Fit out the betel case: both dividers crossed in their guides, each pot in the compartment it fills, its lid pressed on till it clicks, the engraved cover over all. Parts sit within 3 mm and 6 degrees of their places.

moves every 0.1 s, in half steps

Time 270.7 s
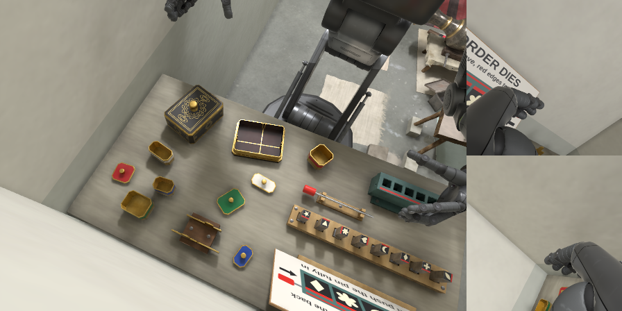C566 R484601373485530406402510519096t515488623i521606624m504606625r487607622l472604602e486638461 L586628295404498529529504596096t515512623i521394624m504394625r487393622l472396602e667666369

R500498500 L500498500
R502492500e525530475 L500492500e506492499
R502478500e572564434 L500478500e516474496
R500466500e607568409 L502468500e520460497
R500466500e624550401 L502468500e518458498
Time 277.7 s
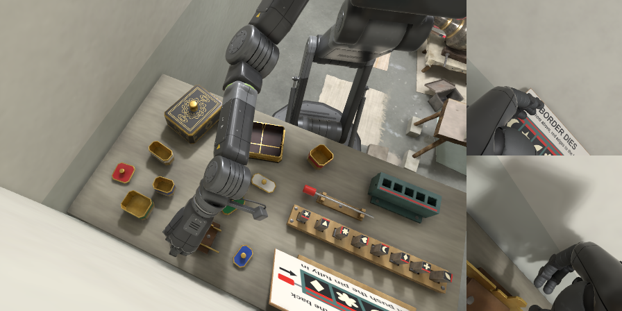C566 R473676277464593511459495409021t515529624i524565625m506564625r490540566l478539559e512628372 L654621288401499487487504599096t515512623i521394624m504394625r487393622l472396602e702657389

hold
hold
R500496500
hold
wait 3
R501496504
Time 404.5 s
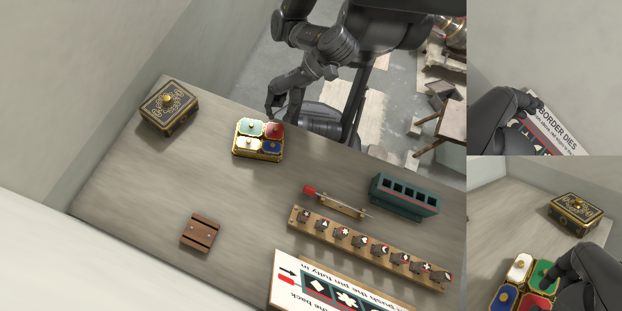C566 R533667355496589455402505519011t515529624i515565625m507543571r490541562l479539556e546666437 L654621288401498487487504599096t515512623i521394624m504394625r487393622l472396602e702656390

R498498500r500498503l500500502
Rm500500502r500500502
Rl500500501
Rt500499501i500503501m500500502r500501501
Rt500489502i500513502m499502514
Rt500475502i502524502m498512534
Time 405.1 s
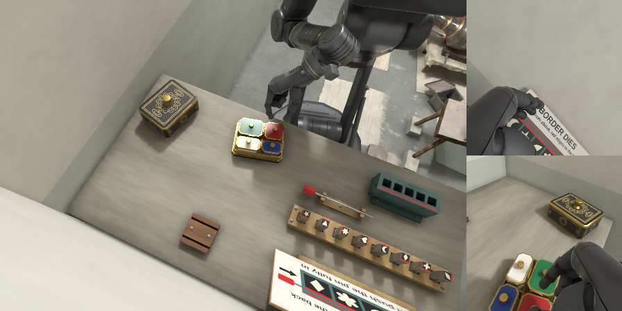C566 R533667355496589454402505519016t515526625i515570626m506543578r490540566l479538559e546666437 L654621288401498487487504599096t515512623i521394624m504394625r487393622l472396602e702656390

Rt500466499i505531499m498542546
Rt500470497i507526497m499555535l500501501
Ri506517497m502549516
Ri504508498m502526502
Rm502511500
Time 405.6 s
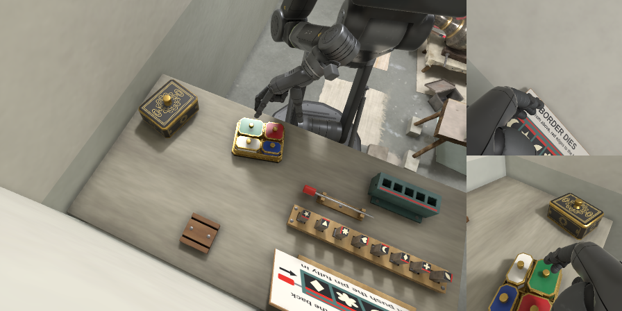C566 R533667355496589454402505519096t515489623i523606624m506602625r490540566l478539560e546666437 L654621288401498487487504599096t515512623i521394624m504394625r487393622l472396602e702656390

hold
Rm500502500
hold
Rt500503501i500501500m500499500
R486498502502502500500t500511501i500495500m500494500
R469494506502506500500t500516501i500490500m500488500
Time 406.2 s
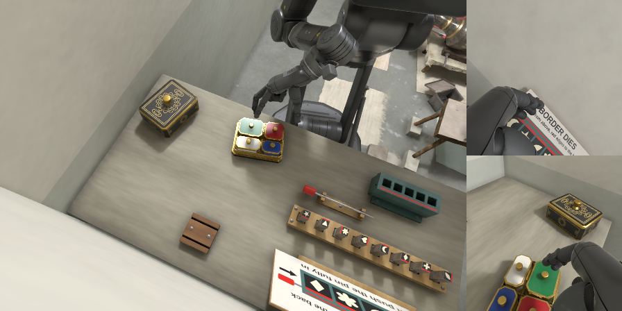C566 R531667355495589455402505520091t515495624i523599626m506603625r490540566l478539560e546666437 L654621288401498487487504599096t515512623i521394624m504394625r487393622l472396602e702656390

R445492513502510500500i500489500m500488500
R424490518502514502500t500511500i501489500m500488500e468494504
R410490522504516501500t500512500i500489500m500488500e462492503
R406490522504518499500t500515500i500489500m500488500e486498498
R404492523504518499500t500512500i500489500m500488500e501500496
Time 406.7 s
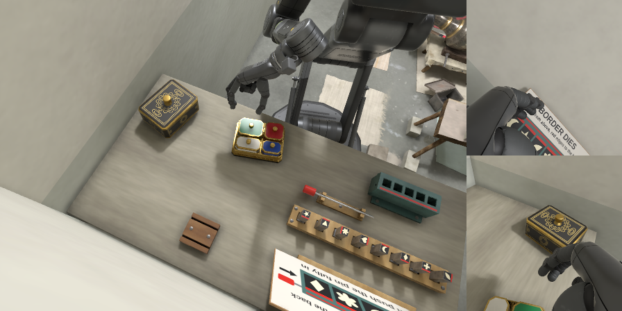C566 R512665360490590458405504532055t515513624i523583626m506584625r490540566l478539560e540664437 L654621288401498487487504599096t515512623i521394624m504394625r487393622l472396602e702656390

R404494525504518501500t500503500i500490500m500488500e487498496
R406496524504518501500t500502500i500495500m500495500e491500491
R404500523504516501500t500502500i500496500m500496500e496502484
R404502523504516501500t501504499l501500499e482498484
R404502523504518501500t500501500i500499500m500498500l501500500e466492488
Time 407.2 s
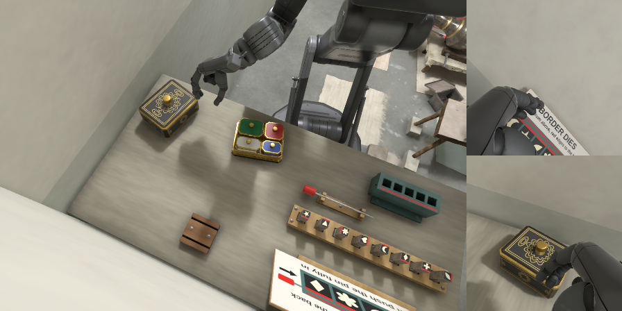C566 R483664368483592464413503548037t515521624i524573626m506573625r490540566l479539559e537664434 L654621288401498487487504599096t515512623i521394624m504394625r487393622l472396602e702656390

R404504525504518501500t500503500i500498500m500498500e462490489
R406506522504518499500t500500501i500500499m500499500e462488487
R408510522504518499500e462488487
R414510519502516502500t500499500i500501500e466488490
R438516516502512502500
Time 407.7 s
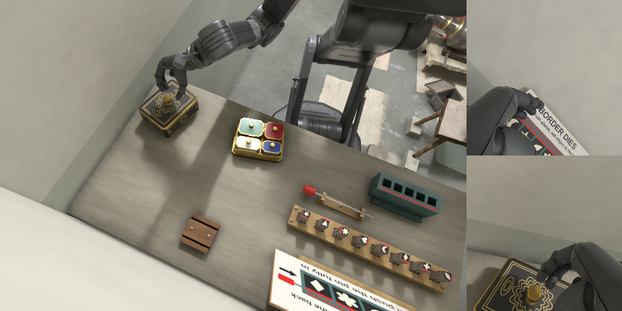C566 R460667374479593470421501561036t515521625i524572625m506572625r490540566l479539560e526661431 L654621288401499487487504599096t515512623i521394624m504394625r487393622l472396602e702656390

R465520509502508502500
R486516504
R498506500
hold
hold
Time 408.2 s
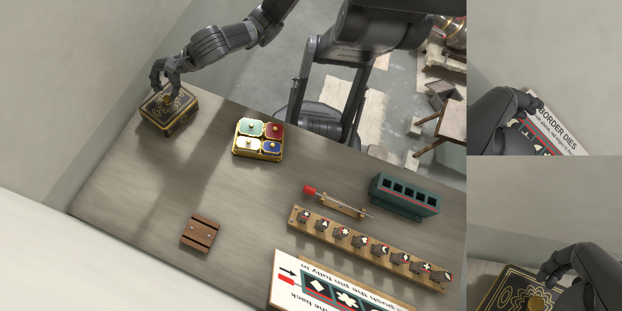C566 R455670375477593472423500563037t515521624i524573625m506572625r490540566l479539560e526661431 L654621288401499487487504599096t515512623i521394624m504394625r487393622l472396602e702656390

hold
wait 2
R504498499
hold
hold
R500502498
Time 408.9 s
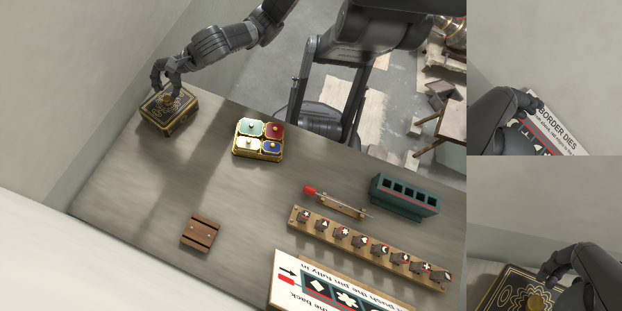C566 R455670375477593472423500563037t515521624i524573625m506572625r490540566l479539560e526661431 L654621288401499487487504599096t515512623i521394624m504394625r487393622l472396602e702656390

R500516498
R502530500
R502532500
R502528500
R502516500
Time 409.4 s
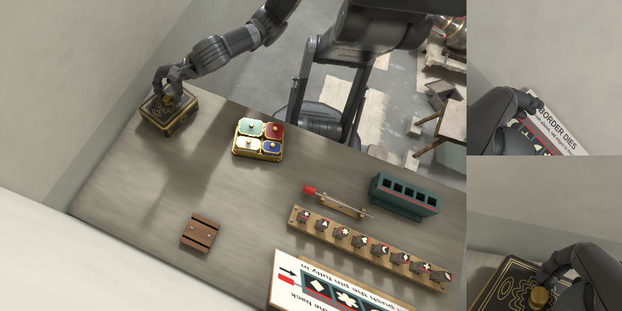C566 R455677375477593472423500563037t515521624i524573625m506572625r490540566l479539560e529662432 L654621288401499487487504599096t515512623i521394624m504394625r487393622l472396602e702656390

hold
hold
Rt500503500i500497500m500497500
Rt500505500i500495500m500495500
Rt500505500i500495500m500495500
Rt500505500i500495500m500495500
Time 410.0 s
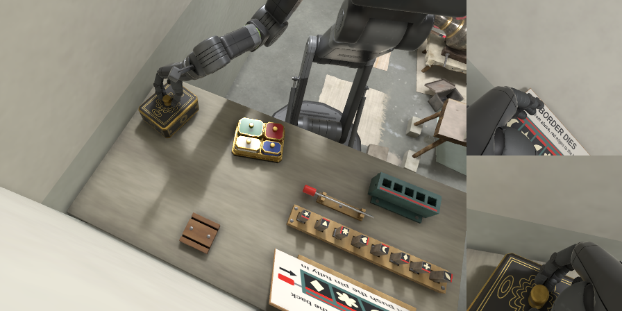C566 R455678375477593472423500563028t515525624i524568625m506568625r490540566l479539560e529662432 L654621288401499487487504599096t515512623i521394624m504394625r487393622l472396602e702656390

Rt500504500i500495500m500495500
Rt500504500i500495500m500495500
Rt500504500i500495500m500495500
Rt500504500i500500499m500495500
Rt500504499i500496499m500498499
Rt501515495i499491497m500493496r500500498l500500498
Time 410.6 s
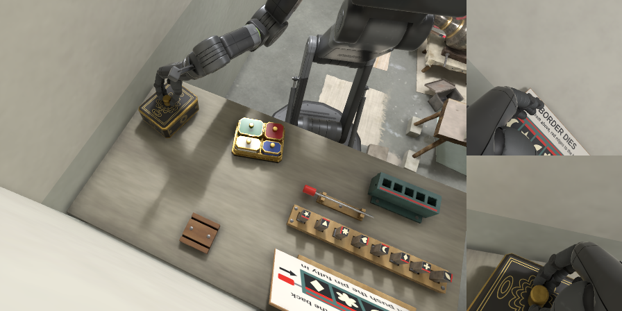C566 R455677375477593472423500563018t515530625i524564625m506562626r490540566l479539560e529662432 L654621288401499487487504599096t515512623i521394624m504394625r487393622l472396602e702656390

Rt502524491i498486496m499489494r500500497
Rt502519494i498489497m500491496l501500497
R500496498i498489497m500491496r500500497
R500488498t502518494r500500497l501500498
R500476500l500500498
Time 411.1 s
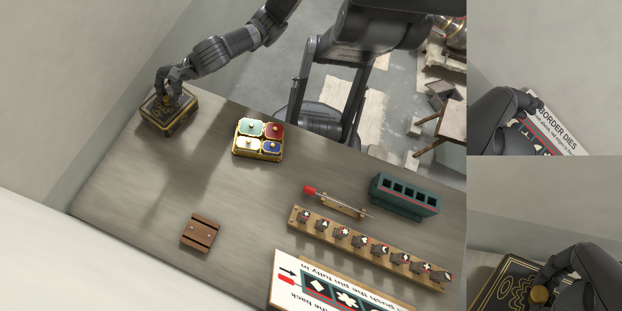C566 R455677375477593472423500563015t515531624i524563626m506561625r490540561l479539556e529662432 L654621288401499487487504599096t515512623i521394624m504394625r487393622l472396602e702656390

R500466500t503522492i497487496m499490496r500500497l500500498e484494498
R500462500t503524491i497486495m499489495l500500498
R500464500t504527489i497485494m499488494r500501497l500501498
R502472500l500501498
R502484500m500489495r500501498l500501498
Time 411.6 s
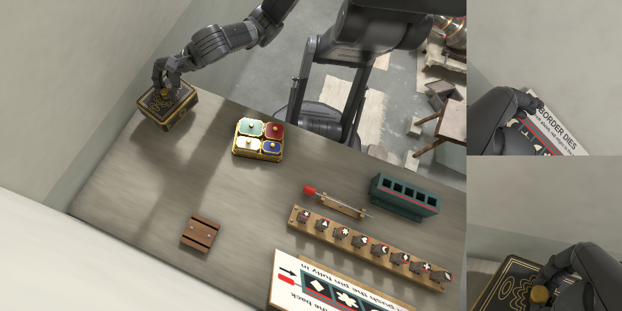C566 R455669375477593471423500563014t515532624i524563625m505560624r490541558l479540553e526661431 L654621288401499487487504599096t515512623i521394624m504394625r487393622l472396602e702656390

R500492500r500501498
hold
hold
R514486496500488500500r499502499l500501499
R527478490498476500500
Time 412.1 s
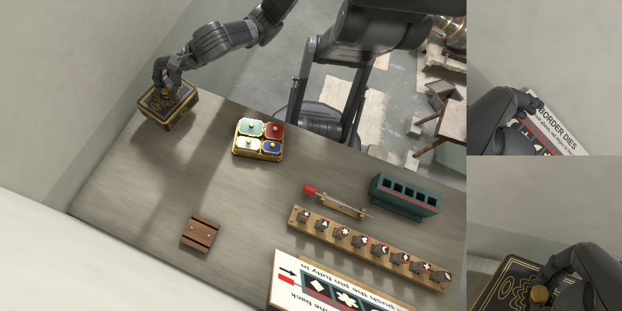C566 R457667374479593470419500559015t515532624i524563625m506560625r490543556l478541551e526661431 L654621288401499487487504599096t515512623i521394624m504394625r487393622l472396602e702656390

R533474490498468500500
R535472489498464500500
R533472490498464500500e494494533
R533474488500464500500e492492531
R531476488500464500500e496492529
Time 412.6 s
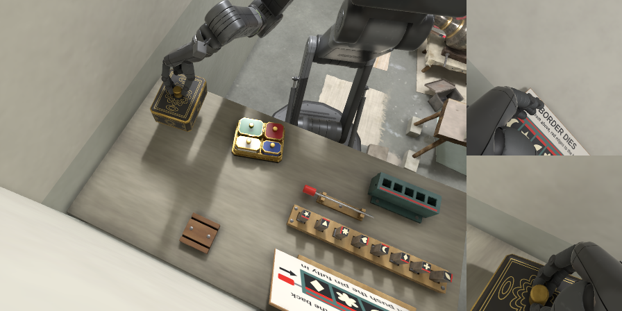C566 R466661371490593464404501529015t515532624i524563625m506560625r490543556l478542551e526660439 L654621288401499487487504599096t515512623i521394624m504394625r487393622l472396602e702656389

R533478488498464498500e497492527
R535480487498466498500e497494527
R535482487498466500500e495494525
R536484485498464500500
R536486485500464498500
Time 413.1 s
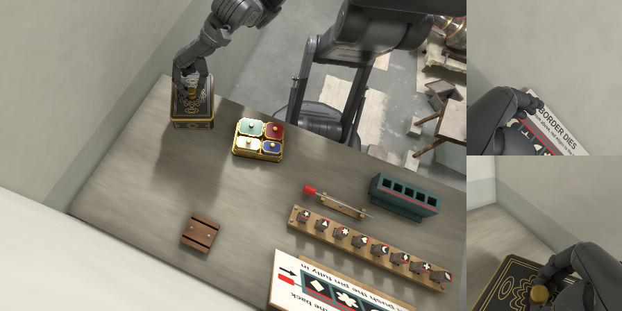C566 R476657367503592461400502495015t515532624i524563625m506560625r490543556l478542551e525658446 L654621288401499487487504599096t515512623i521394624m504394625r487393622l472396602e702656390

R538488485500464498500
R540490483498464498500
R542492482498464498500
R542494482500466500500
R544496482500466500500
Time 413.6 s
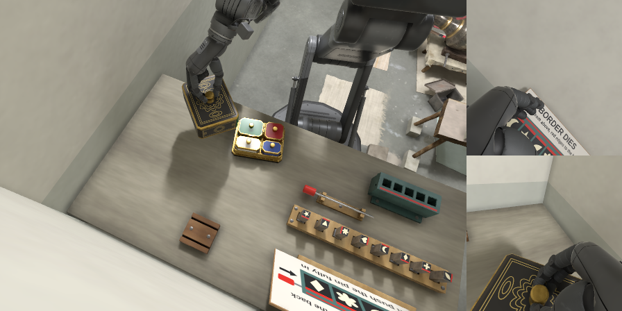C566 R487656363516592464406503465014t515532624i524563625m506560625r490543556l478542551e523656451 L654621288401499487487504599096t515512623i521394624m504394625r487393622l472396602e702656389

R544498482498464498500
R544498482498464498500e488488516
R544496482500466498500
R544498482500464498500
R542500480500464498500
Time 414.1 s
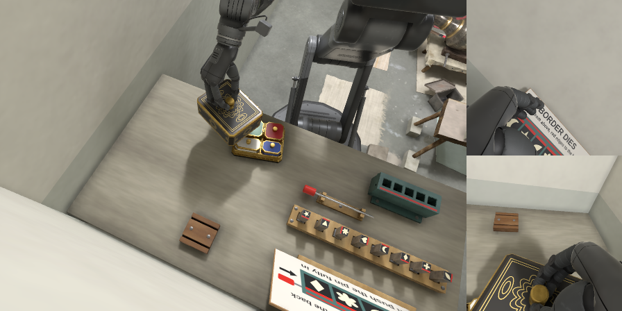C566 R501656358529591472426503433015t515532624i524563625m506560625r490543556l478542551e520653453 L654621288401499487487504599096t515512623i521394624m504394625r487393622l472396602e702656390

R538500483500466498500
R538498483498464498500
R536500483498464498500
R534502483500466500500
R536502483500466500500
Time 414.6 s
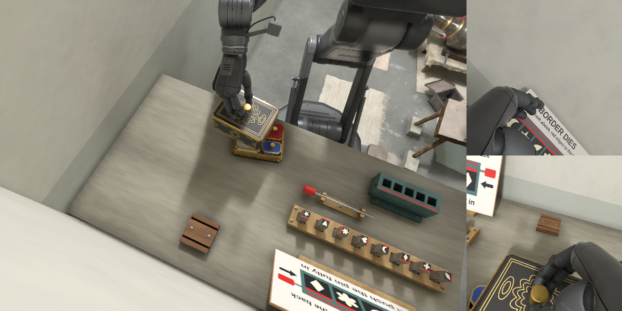C566 R510657355537591482449504414015t515532624i524563625m506560625r490543556l478542551e515651452 L654621288401499487487504599096t515512623i521394624m504394625r487393622l472396602e702656390

R538502483500464498500
R540504481500466498500t505526489i497484494
R542506480500468498500
R532510486500474498500
R517510492500480500500
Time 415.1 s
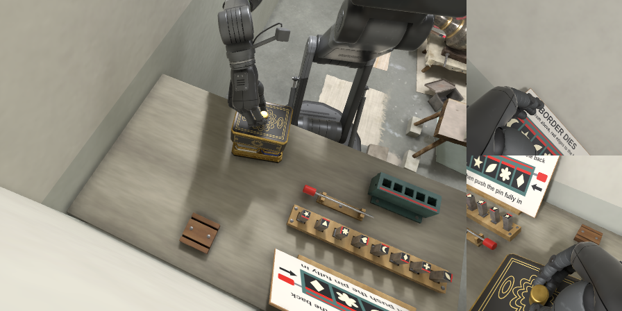C566 R521660350542591495479504402015t515532624i524563625m506560625r490543556l478542551e510649447 L654621288401499487487504599096t515512623i521394624m504394625r487393622l472396602e702656390

R506506497500490500500
hold
hold
hold
R500498500
R502504498
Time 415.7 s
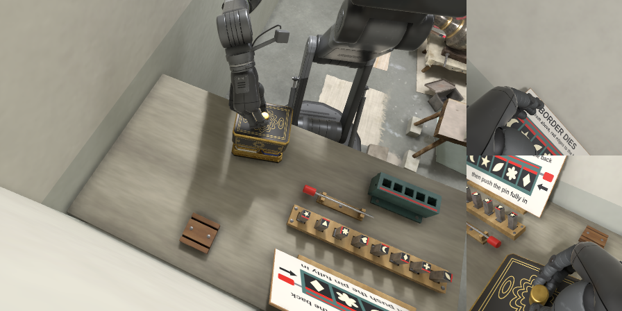C566 R522661350542590496482504402015t515532624i524563625m506560625r490543556l478542551e509649447 L654621288401499487487504599096t515512623i521394624m504394625r487393622l472396602e702656390

R502508498498500500500
R500508500498498500500
R500508500
R500508498
R500508498
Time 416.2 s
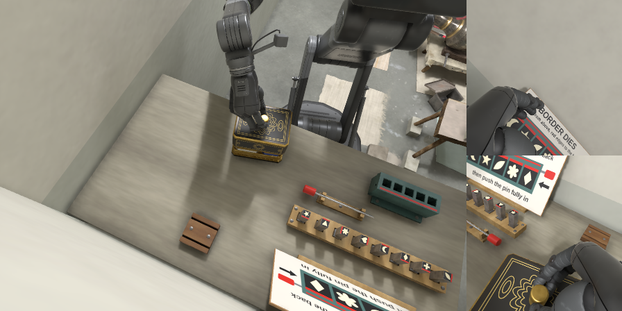C566 R522664350542590496483503402015t515532624i524563625m506560625r490543556l478542551e511650448 L654621288401499487487504599096t515512623i521394624m504394625r487393622l472396602e702656390

R500508500498498500500
R502508500
R502508498500500500500
R500508498
R500506500
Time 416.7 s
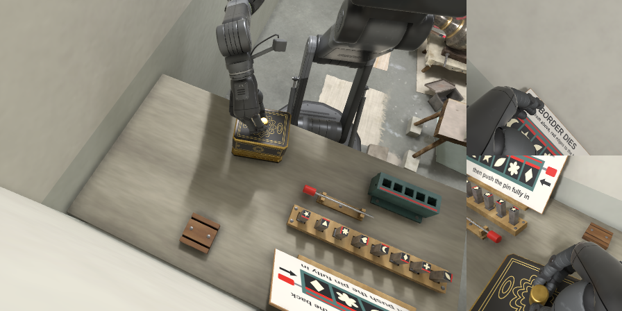C566 R522667350542590496484503401015t515532624i524563625m506560625r490543556l478542551e512650449 L654621288401499487487504599096t515512623i521394624m504394625r487393622l472396602e702656390

R500506500
R500508500
R500508500
R500508500
R500508498
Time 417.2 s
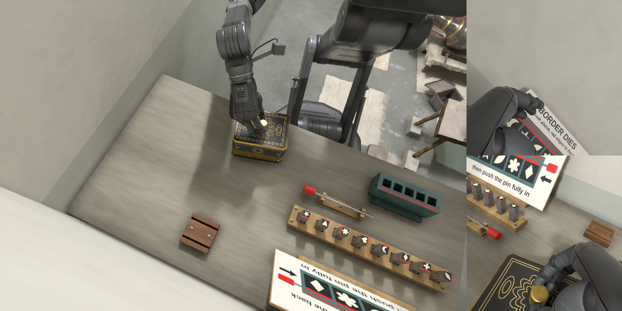C566 R522670350542590495484503401015t515532624i524563625m506560625r490543556l478542551e513651450 L654621288401499487487504599096t515512623i521394624m504394625r487393622l472396602e702656390

R500508498
R500508500
R502508500
R502508500
R500508500
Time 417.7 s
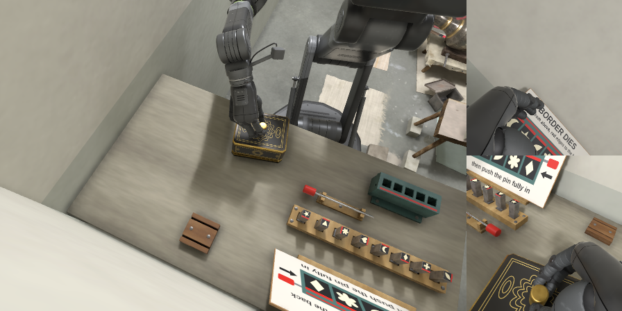C566 R522673350542591495484503401015t515532624i524563625m506560625r490543556l478542551e514651450 L654621288401499487487504599096t515512623i521394624m504394625r487393622l472396602e702656390

R500508500
R500508500m500490496
R500508498
R500510500
R500496500
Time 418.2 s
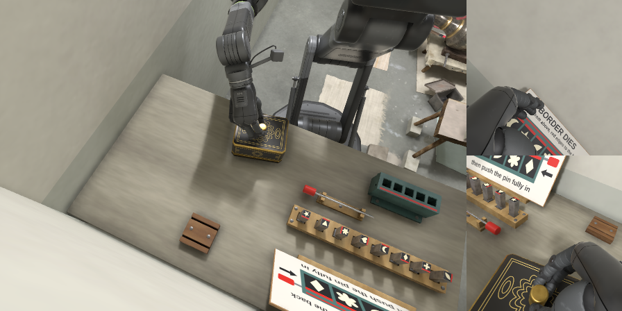C566 R522675350542591495484502401015t516532624i524563625m506559624r490543556l478542551e515651451 L654621288401498487487504599096t515512623i521394624m504394625r487393622l472396602e702656390

hold
hold
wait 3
R502500498t502516495i499490497m500494498
Rt500503500i500498500m500499500
Rt500499500i500501500m500501500
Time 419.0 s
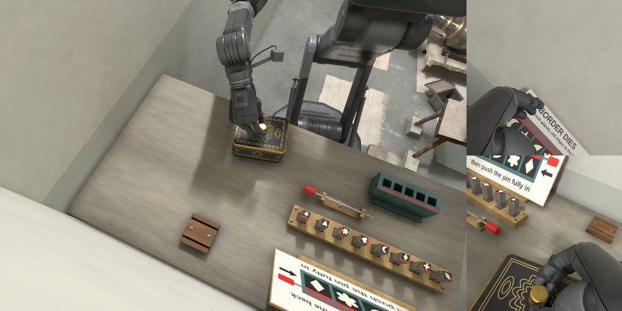C566 R522675350542591495483503401017t515530624i524563626m506560625r490543556l478542551e515651450 L654621288401499487487504599096t515512623i521394624m504394625r487393622l472396602e702656389

Rt500499500i499502500m500502500
Rt500499500i499502500m500502500
Rt500498499i500502499m500503500
Rt500493500i500507500m500510501r500498502l500499502
Rm500512501r500499504l500499503
Ri500504500m500512500r500498507l501498506
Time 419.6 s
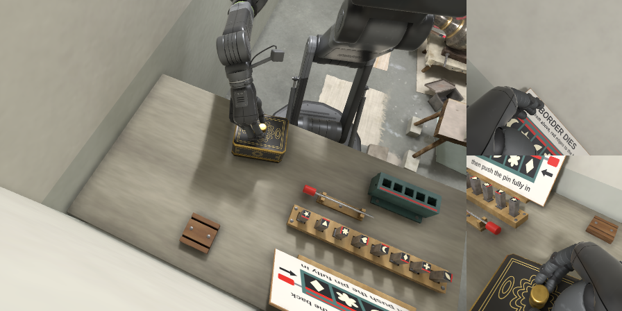C566 R522675350542590495484503401030t515524624i524571625m506568625r490542558l478541552e515651450 L654621288401499487487504599096t515512623i521394624m504394625r487393622l472396602e702656390

Rm500509501l501499504
R500494500m500506501r500500504
R498476500r500500502l500500502
R497456504m500499500r500500502
R496438517m500495500l500500502
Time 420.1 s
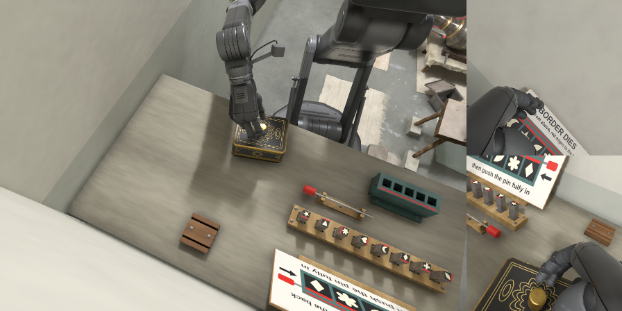C566 R522670351542590495483503401037t515522624i524571625m506576625r490541564l478540558e513650450 L654621288401499487487504599096t515512623i521394624m504394625r487393622l472396602e702656390

R492428529t500494500i500506500m500501500r500500502
R489424542t500489500i500512500m500508500l501500501
R485430554t500488500i500512500m500511500r500499501
R479452571e512486549
R476476582t500496500l500499501
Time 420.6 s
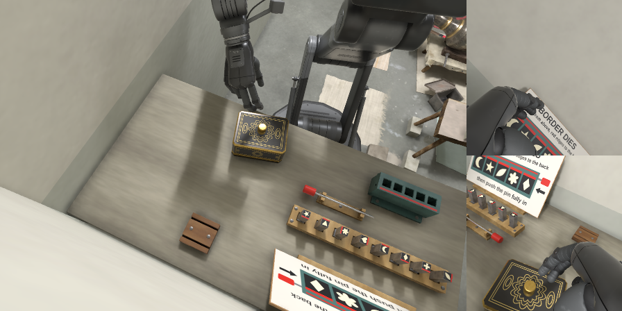C566 R518652364542591495483502401058t515510624i524584625m506584625r490540566l479540559e510645458 L654621288401499487487504599096t515512623i521394624m504394625r487393622l472396602e702656389

R478494581
R481504571
R485508552
R492506529
R495502511
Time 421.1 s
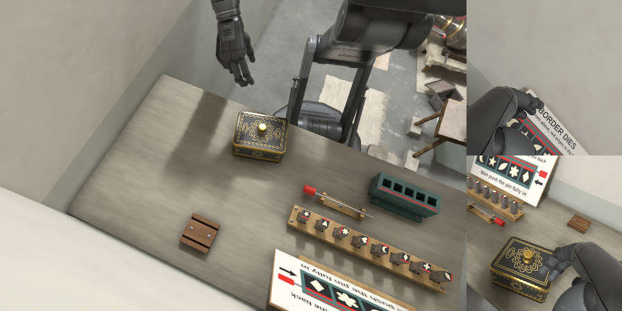C566 R513652381542591495483502401061t515509624i524584625m506585625r490540566l478539560e520643472 L654621288401498487487504599096t515512623i521394624m504394625r487393622l472396602e702656390

hold
hold
hold
hold
hold
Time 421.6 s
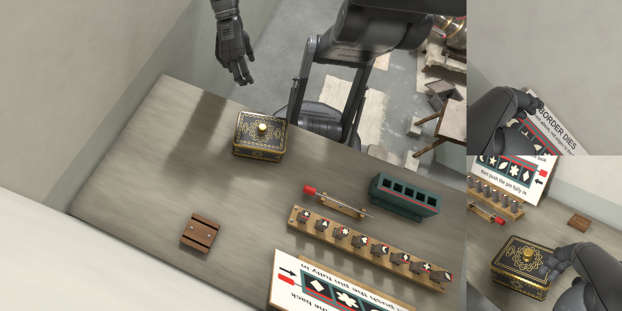C566 R513652382542590495484503401061t515509624i524584625m506585625r490540566l478539560e520643472 L654621288401499487487504599096t515512623i521394624m504394625r487393622l472396602e702656390

hold
hold
hold
hold
hold
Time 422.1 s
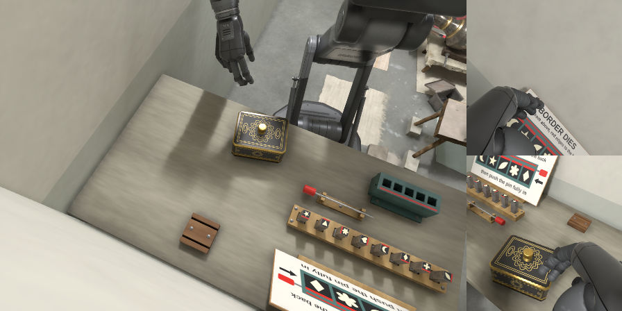C566 R513652382542590495484503401061t515509624i524584625m506585625r490540566l478539560e520643472 L654621288401499487487504599096t515512623i521394624m504394625r487393622l472396602e702656390

done
